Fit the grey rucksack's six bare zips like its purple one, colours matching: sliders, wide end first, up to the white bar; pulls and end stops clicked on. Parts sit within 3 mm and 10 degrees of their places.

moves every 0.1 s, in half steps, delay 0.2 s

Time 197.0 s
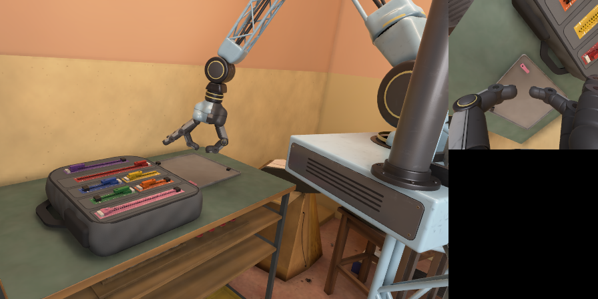C518 R492581502486599503403486522021t500477658i530622659m500521660r470621660e560416471

R551498581501604498500
R549502582501604498500e462506481
R550504583503604500500
R550520580501602498500
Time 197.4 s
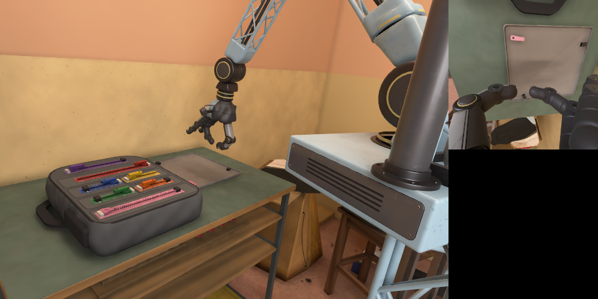C518 R503581519492599511445487583021t500477658i530622659m500521660r470621660e554416466

R546542575501596498500
R536570565501580498500
R526590545501556498500
R515592524501532498500
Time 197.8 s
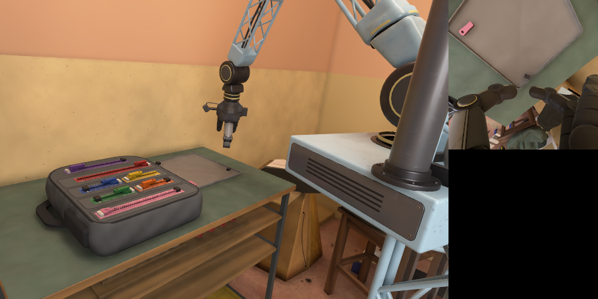C518 R513587535502599513514487598021t500477658i530622659m500521660r470621660e544424469

R507578508503514500500
R502550501
hold
R500504500500498500500
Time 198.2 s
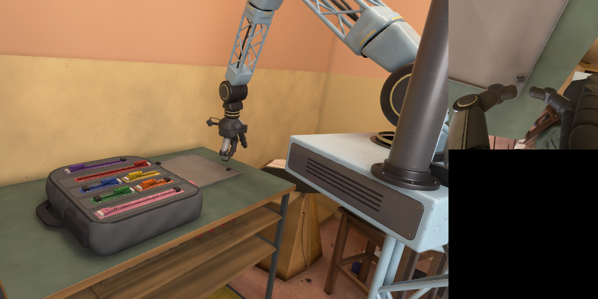C518 R516602540505599513534486593021t500477658i530622659m500521660r470621660e537435475

hold
hold
hold
hold
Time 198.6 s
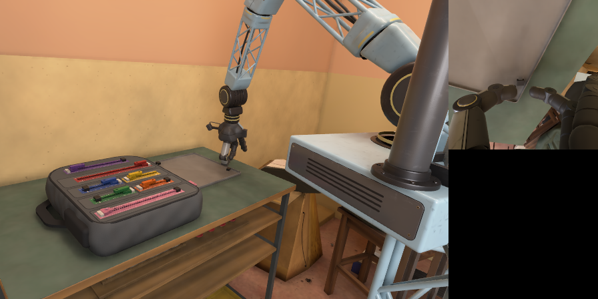C518 R516605540505599513534486593021t500477658i530622659m500521660r470621660e536437476

hold
R498516499
R498532496500498500500
R498538496
R498530499
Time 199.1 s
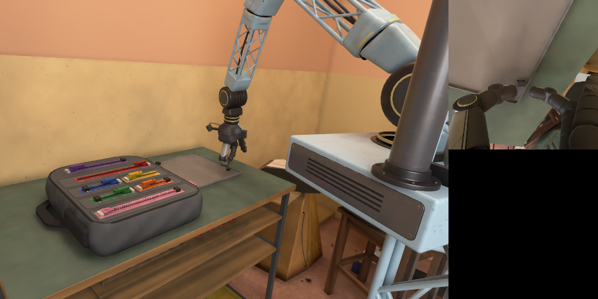C518 R516607540505599513534486593021t500477658i530622659m500521660r470621660e536437476

R500516500
R500506500
hold
Rt500502500i500503498m500498500r500503497
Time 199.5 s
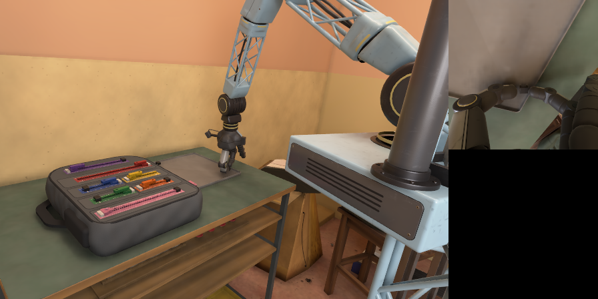C518 R516613539505599513533486593021t500477658i530622659m500521660r470621660e534442478

Rt500505500m500495500
hold
Rt500504500m500495500r500504496
Rt500503500m500495500
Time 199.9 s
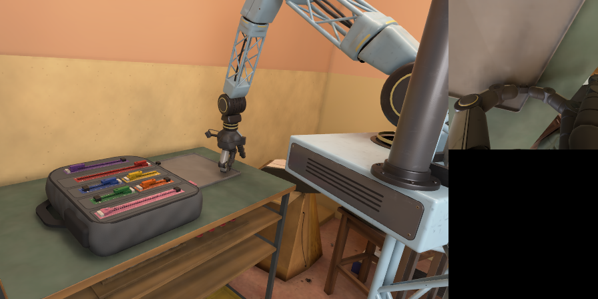C518 R516613539505599513533486593014t500480658i530624657m500517660r470620661e534442478

Rt500503500m500495500
Rt500499500m500499500
Rt500500499i500497503m500497497r500503497
Rt500501499i500493506m500496497r500499500
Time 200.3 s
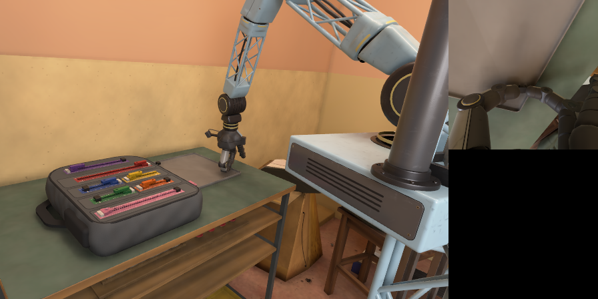C518 R516612539505599513533486593009t500482658i530625657m500515661r470620661e534442478

Rt500503499i500493506m500495498r500498502
Ri500492506r500498502
Ri500492506r500499501
Ri500492506
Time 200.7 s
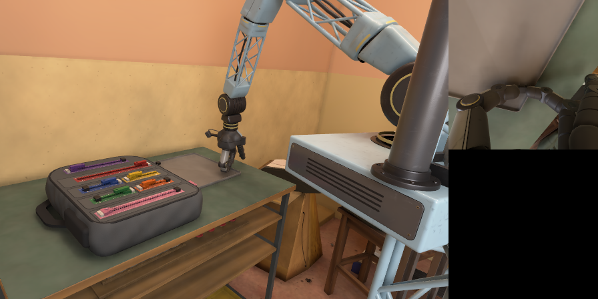C518 R516612539505599513533486593009t500482658i530617663m500514661r470616665e534442478

R500498500t500502499i500493505
R500488500
R500474500
R498452499500498500500
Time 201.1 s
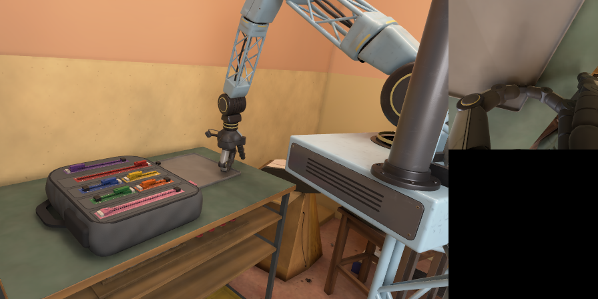C518 R516612539505599513533486593009t500482658i530609669m500514661r470615665e534441478

R496434495
R488412483500492500500
R474400468500486500500
R456406449500478500500
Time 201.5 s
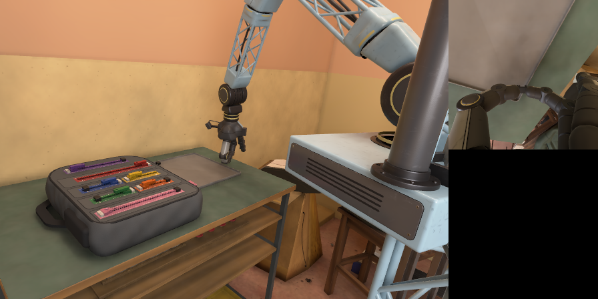C518 R515599538504599514531486594009t500482658i530608670m500514661r470615666e538431472

R442426431498470499500
R430454417498462499500
R425474411498460499500
R420488407498458499500
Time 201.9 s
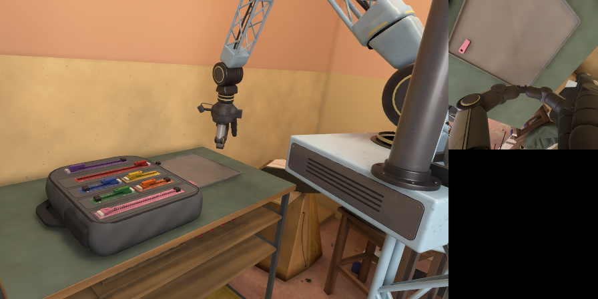C518 R504583525501599514511486598009t500482658i530608670m500514661r470615665e540419459

R421496405500458500500
R420500407500458500500
R421500405500458500500
R420502407498458499500
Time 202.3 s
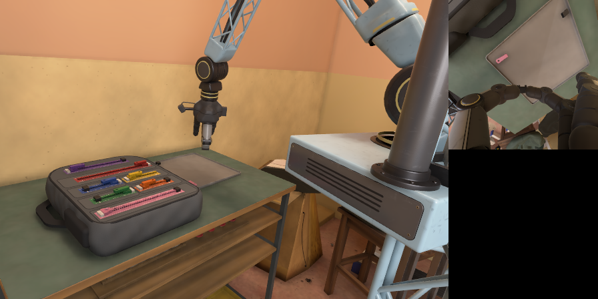C518 R487581506497599514481485597009t500482658i530608670m500514661r470615665e536417449

R421500405499458502500
R420500407499458502500e483504480
R422500408500458500500
R423502409500458500500
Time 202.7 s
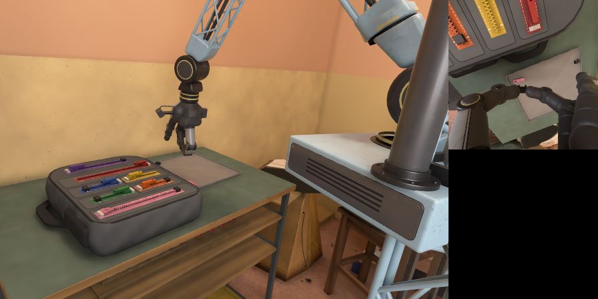C518 R470581486493599513452486587009t500482658i530608670m500514661r470615665e531417442

R427502415499462502500
R449512439499472502500
R471524465500484500500
R488522486
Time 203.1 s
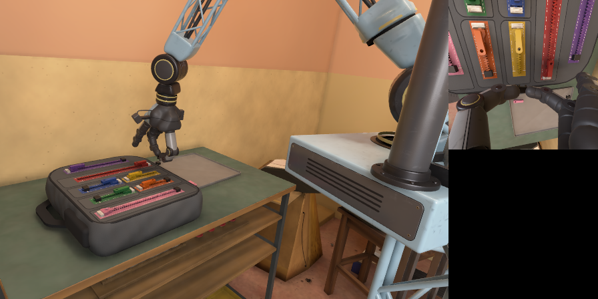C518 R456582470490599511431486571009t500482658i530608670m500514661r470615665e526419438

hold
R502498501499500502500
hold
hold
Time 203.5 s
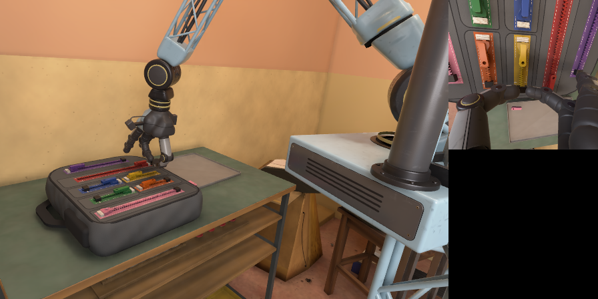C518 R454585468490599510429486569009t500482658i530608670m500514661r470615666e523421437

hold
hold
R499514502498498499500
R499528502
R502532501
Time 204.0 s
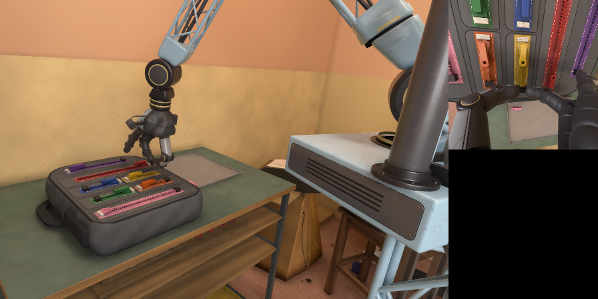C518 R454586468490599510429486569009t500482658i530608670m500514661r470615666e523422439

R500524500
R501518498
R500516500
R500510500
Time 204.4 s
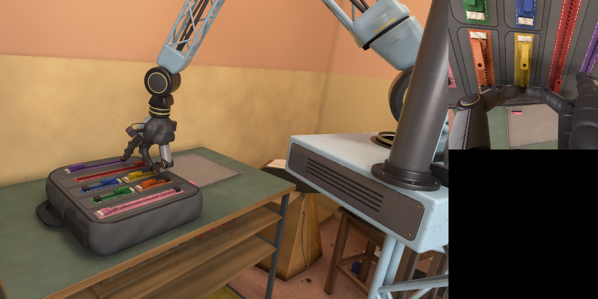C518 R454591468490599509428487569009t500481658i530608670m500514661r470615666e520425440

hold
hold
R500510500t500507497i500500499m500487493
R500514500t500515492m500476484
R500522500t500522487i500497502m500466474r500498501
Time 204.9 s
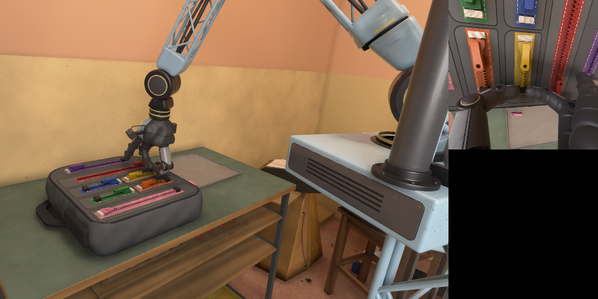C518 R454592468490599509428487569010t500482657i530608670m500515660r470615666e520426440

R500530500i500493504m500465474r500496503
R499528502i500492505m500465474r500496503
R499528502t500521487i500493504r500494504
Ri500494503r500497502
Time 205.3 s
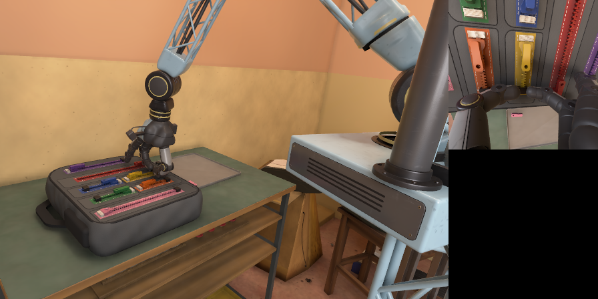C518 R454593468490599509429486569010t500482656i530603672m500516660r470612667e519426440

hold
R499526502m500465475r500498501
R499518502i500498501
R499508502
R499498502r500497502
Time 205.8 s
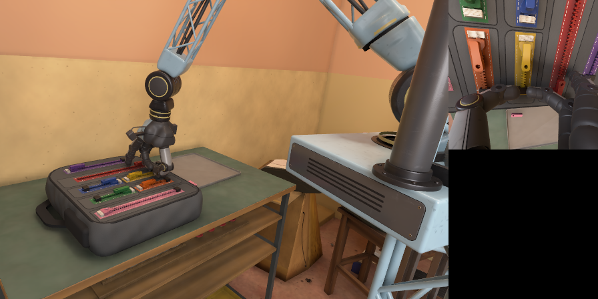C518 R454593468490599509428486569010t500482656i530596676m500515660r470606671e520426440

R500492500
R500492500
hold
R500494500t500522485i500499500m500466472
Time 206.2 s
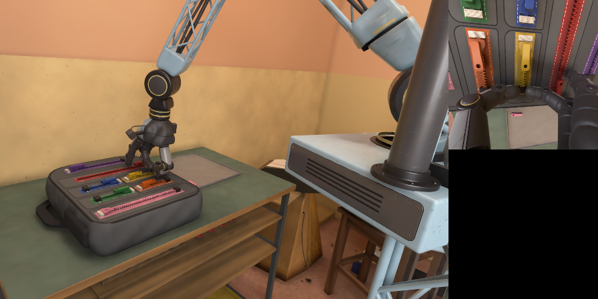C518 R454592468490599509428487569009t500482658i530595676m500514661r470603673e520426440

hold
Rt500517489m500473480
Rt500506496i500501500m500490494
Rt500499500m500501500
hold
Rt500499500
Rt500498500m500502500
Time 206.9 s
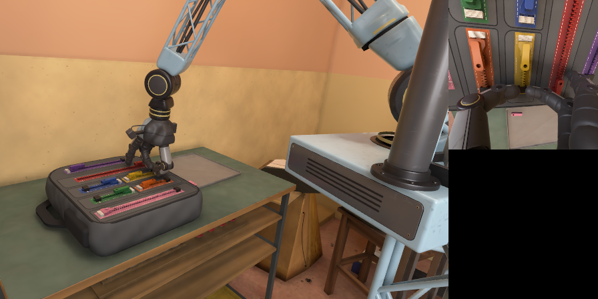C518 R454592468490599509428487569009t500481658i530595676m500514661r470603673e520425440

Rt500496500m500504500
Ri500510495m500505500r500507495
Rt500499500i500517491m500503499r500511492
Ri500517490r500512492
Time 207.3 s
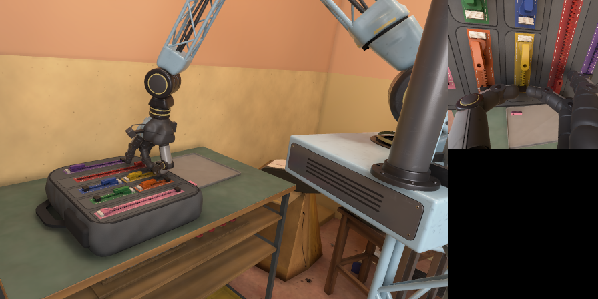C518 R454591468490599509428487569015t500479658i530596676m500517661r470604673e520425440

Ri500513491r500514490
Ri500507495r500511491
Rt500501500i500507494
Rr500505496
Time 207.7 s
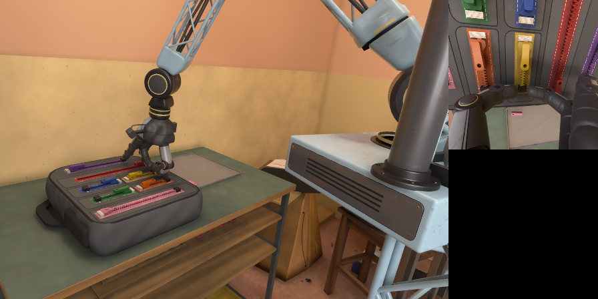C518 R454591468490599509428487569017t500478658i530612667m500519661r470619662e520425440

Ri500508493r500505496
R500496500i500507494
R499480504500502500500
R498462513500506500500m500499500
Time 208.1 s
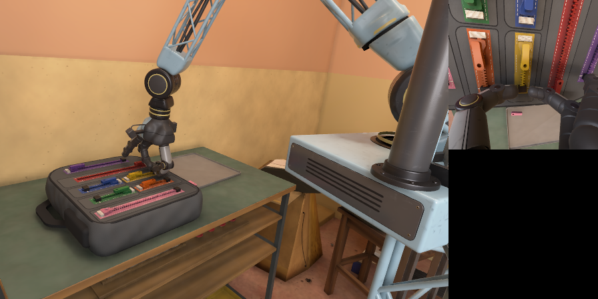C518 R454591468490599509428487569016t500479658i530619661m500519661r470623658e520425440

R495454544498526499500
R488460576497546498500i500501499
R484476604497560498500
R483492615496568499500
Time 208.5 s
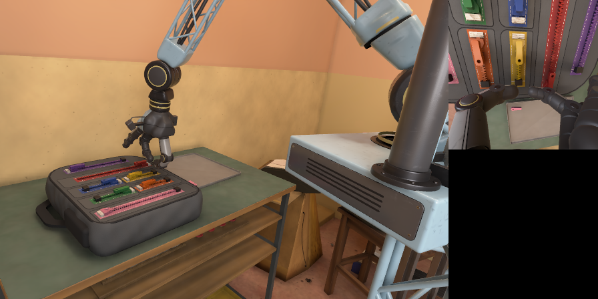C518 R453584474492599510437487577016t500479658i530624657m500518660r470623658e523423441

R484498618496570499500
R482500620496570499500e474548541
R482500617497570500500e474552541
R484500618497570500500
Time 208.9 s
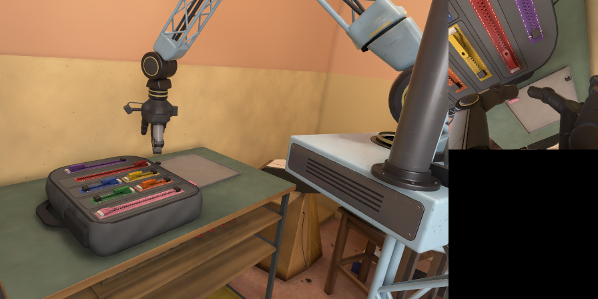C518 R450582497498600509480491598015t500479658i530625657m500518660r470623658e519431448

R483508615497568500500
R483516612499564502500
R484538601498558503500
R488556589498550503500
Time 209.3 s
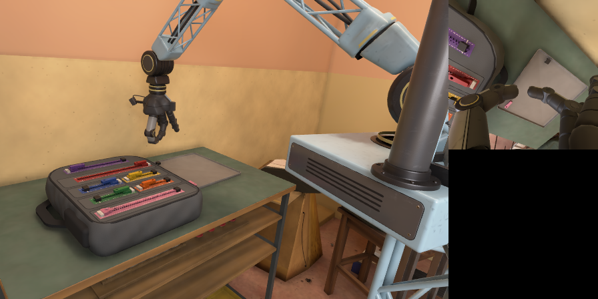C518 R447583521503600505530494595015t500479658i530625657m500518660r470623658e513445457

R492578564499538502500
R494586541502524501500
R498574519503512502500
R500554507
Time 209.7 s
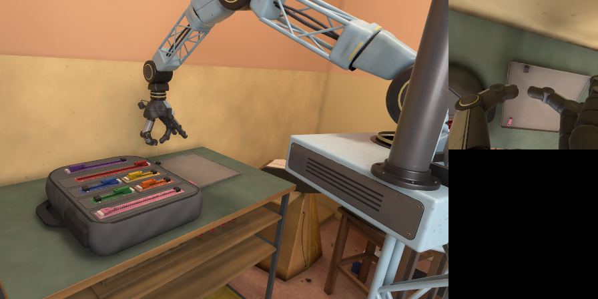C518 R444596537504600502560496580015t500479658i530625657m500518660r470623658e508463466

R500526500
R498510499
hold
hold
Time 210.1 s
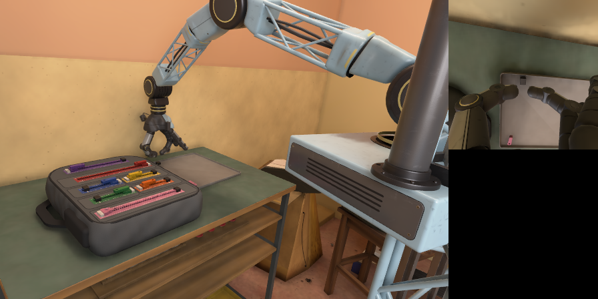C518 R444605539503600504563495578015t500479658i530625657m500518660r470623658e507468467

hold
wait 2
R502514501500502500500
R502530504500504500500
R502538504
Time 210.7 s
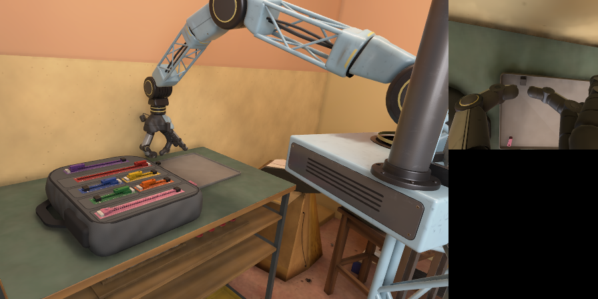C518 R444606539503600504562495578015t500479658i530625657m500518660r470623658e506469467

R500530503
R502516501
R500506500
hold
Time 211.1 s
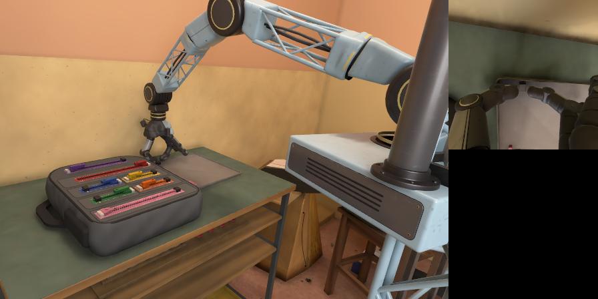C518 R444612540503600504564495577015t500479658i530625657m500518660r470623658e506473468

Rt500502500m500498500
Rt500505500m500494500
hold
Rt500505500m500494500
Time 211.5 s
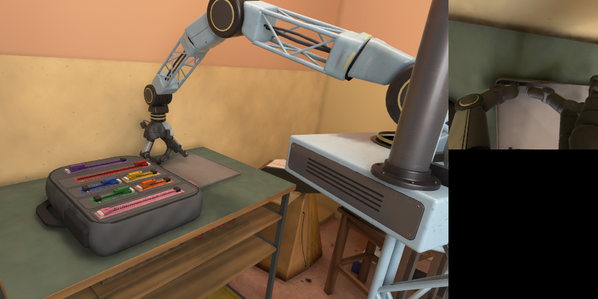C518 R444613540503600504564495577014t500480658i530625657m500517660r470623658e505473469

Rt500504500m500494500
Rt500500499i500499501m500497498r500501499
Rt500501498i500495505m500496497r500498501
Ri500493506r500496503
